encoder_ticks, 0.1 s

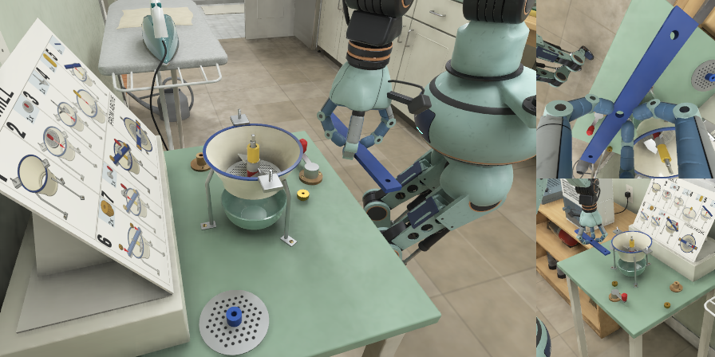R joints -51 28 101 -9 46 35, 299 390 933, 0 -1 -100, 92 39 0, 25, tips 0 -26 133, 14 11 130, -14 11 131. Torso joints 266. Camera 392 900 1263, 7 -78 -62, -99 -10 2
1464,2371,3200,1943,2570,2443,25,0,-26,133,14,11,130,-14,11,131,266

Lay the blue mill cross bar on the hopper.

1506,2379,3110,1958,2645,2383,11,0,-12,125,14,0,126,-14,0,127,266
